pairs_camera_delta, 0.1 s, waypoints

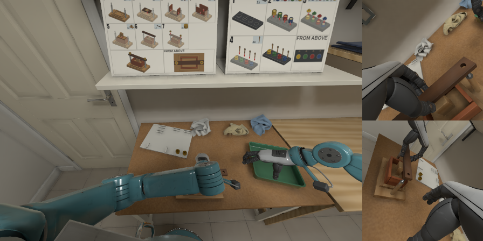R 329 202 507, 0 73 68, -81 -40 42, 96, tips 15 -12 123, 21 106 124, 4 106 125. L 89 223 524, 1 74 67, 0 67 -74, 23, tips 16 -27 126, 21 -66 126, 4 -65 125. Base. Head 11 43. Camera 686, 0 -73 -68

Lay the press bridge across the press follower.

R: position x=+0 y=+0 z=+0 | L: position x=+0 y=+2 z=+4 rotation rx=+0.0 ry=+0.1 rz=+0.0 grip=-14 thumb thumb_x=+0 thumb_y=-13 thumb_z=-3 index index_x=-1 index_y=+7 index_z=-2 middle middle_x=+0 middle_y=+6 middle_z=-2 | base forward=+0 left=+0 turn_left=+0.0
